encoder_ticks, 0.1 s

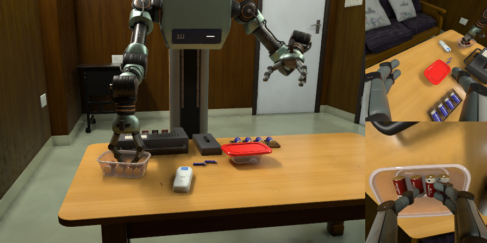R joints 40 8 48 6 -82 -79, 634 -315 45, 10 -2 -99, 28 96 1, 28, tips 0 -22 145, 12 23 147, -12 23 147. L joints 2 42 121 64 -60 71, 541 238 283, 63 -53 -56, -64 -77 0, 106, tips 0 62 145, 12 -61 147, -12 -61 147. Torso joints 442. Base. Camera 1639 -272 420, -96 13 -24, 14 99 0
2499,2136,2597,2112,1114,1154,28,0,-22,145,12,23,147,-12,23,147,2067,2525,3420,2778,1361,2853,106,0,62,145,12,-61,147,-12,-61,147,442,0,0,2048

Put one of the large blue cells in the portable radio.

2499,2136,2597,2113,1114,1154,29,0,-23,145,12,23,147,-12,23,147,2067,2525,3420,2778,1360,2853,106,0,62,145,12,-61,146,-12,-61,147,442,0,0,2048
